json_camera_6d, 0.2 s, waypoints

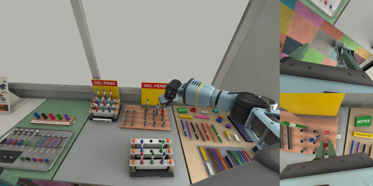R 174 96 754, -6 61 79, 98 -13 18, 11. L -447 281 314, -1 81 59, 96 -16 22, 110. Base. Head -16 36. Camera 648, 0 -81 -59
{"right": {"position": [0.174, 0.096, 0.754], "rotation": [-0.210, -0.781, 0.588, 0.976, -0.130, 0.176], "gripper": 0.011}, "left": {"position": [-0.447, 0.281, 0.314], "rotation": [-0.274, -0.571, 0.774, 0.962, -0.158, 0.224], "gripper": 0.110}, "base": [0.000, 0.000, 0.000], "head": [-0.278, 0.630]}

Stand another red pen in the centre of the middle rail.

{"right": {"position": [0.174, 0.075, 0.739], "rotation": [-0.209, -0.782, 0.587, 0.976, -0.130, 0.175], "gripper": 0.008}, "left": {"position": [-0.447, 0.280, 0.314], "rotation": [-0.274, -0.572, 0.773, 0.962, -0.157, 0.224], "gripper": 0.110}, "base": [0.000, 0.000, 0.000], "head": [-0.279, 0.631]}
